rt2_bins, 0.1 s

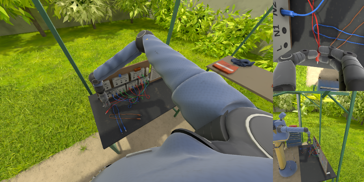R 719 47 112, 1 1 -100, -98 -20 -1, 2, tips 0 -14 159, 15 9 160, -15 12 161. Base. Head -23 49. Camera 130 -33 913, 60 -26 -76, -40 -92 0

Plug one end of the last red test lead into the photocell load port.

0 130 110 138 130 128 100 254 128 128 128 128 128 128 128 128 128 128 128 128 128 128
